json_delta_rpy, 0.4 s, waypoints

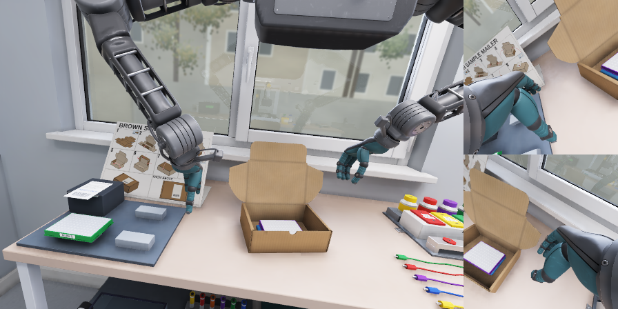R 27 -176 1023, -20 21 -96, 94 31 -13, 40, tips 15 19 125, 21 74 126, 4 75 126, -13 75 122. L -100 281 948, 0 -1 -100, -99 -11 1, 96, tips 15 9 124, 21 -103 125, 4 -103 125, -12 -103 121. Base. Camera -611 145 1230, 96 7 -27, 10 -99 9

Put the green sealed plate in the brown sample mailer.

{"right": {"position": {"x": -0.1, "y": 0.0, "z": 0.0}, "thumb": {"thumb_x": -0.1, "thumb_y": 0.2, "thumb_z": 0.0}, "index": {"index_x": 0.0, "index_y": -0.1, "index_z": 0.0}, "middle": {"middle_x": 0.1, "middle_y": -0.3, "middle_z": 0.2}, "ring": {"ring_x": 0.0, "ring_y": 0.4, "ring_z": 0.0}}, "left": {"position": {"x": -38.9, "y": 145.4, "z": 1.1}, "rotation": {"roll": 0.3, "pitch": -0.3, "yaw": -3.0}, "thumb": {"thumb_x": 0.0, "thumb_y": 0.3, "thumb_z": -0.1}, "index": {"index_x": 0.0, "index_y": 0.0, "index_z": 0.1}, "middle": {"middle_x": 0.1, "middle_y": -0.4, "middle_z": -0.1}, "ring": {"ring_x": 0.1, "ring_y": 0.4, "ring_z": -0.1}}}
